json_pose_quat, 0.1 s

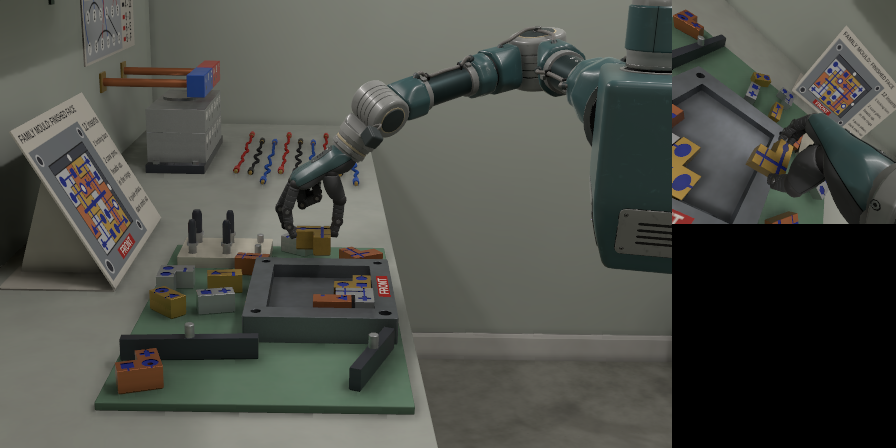R 528 -229 961, 0 0 -100, 96 27 0, 49, tips 15 14 125, 24 78 126, 6 78 125, -10 43 56, -22 42 51. Base. Camera 162 1100 1382, 23 -93 -29, -97 -25 2
{"arm": {"position": [0.528, -0.229, 0.961], "rotation": [0.002, -0.603, -0.798, 0.001], "gripper": 0.049, "thumb": [0.015, 0.014, 0.125], "index": [0.024, 0.078, 0.126], "middle": [0.006, 0.078, 0.125], "ring": [-0.010, 0.043, 0.056], "little": [-0.022, 0.042, 0.051]}, "base": [0.000, 0.000, 0.000]}

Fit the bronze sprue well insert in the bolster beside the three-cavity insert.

{"arm": {"position": [0.520, -0.209, 0.963], "rotation": [0.003, -0.714, -0.700, 0.002], "gripper": 0.035, "thumb": [0.018, 0.049, 0.115], "index": [0.022, 0.060, 0.122], "middle": [0.005, 0.060, 0.120], "ring": [-0.010, 0.042, 0.056], "little": [-0.021, 0.041, 0.051]}}
